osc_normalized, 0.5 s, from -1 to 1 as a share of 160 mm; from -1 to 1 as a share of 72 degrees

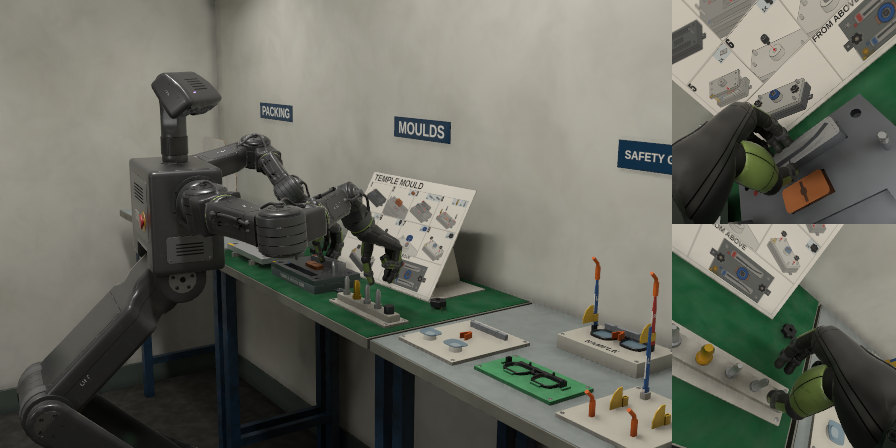R 418 -303 96, 0 0 -100, 99 13 0, 28, tips 15 25 125, 24 68 126, 6 68 125, -10 40 66, -21 39 59. L 443 65 60, 4 4 -100, -99 -12 -4, 21, tips 15 -29 124, 21 -65 126, 4 -65 125, -12 -62 122, -28 -61 109. Base. Camera -385 -1927 600, 38 90 -20, 92 -39 -1

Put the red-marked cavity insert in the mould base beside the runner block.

[0.000, 0.000, 0.000, 0.000, 0.000, 0.000, 0.42, 0.000, 0.000, 0.000, 0.000, 0.000, 0.000, 0.000, 0.000, 0.000, 0.000, 0.000, 0.000, 0.000, 0.000, 0.000, 0.002, 0.000, -0.049, 0.000, 0.019, 0.001, 0.87, 0.008, 0.003, 0.001, 0.000, 0.000, 0.000, 0.000, 0.000, 0.000, 0.000, 0.008, -0.003, 0.000, 0.000, 0.000, 0.000, 0.000, 0.000]
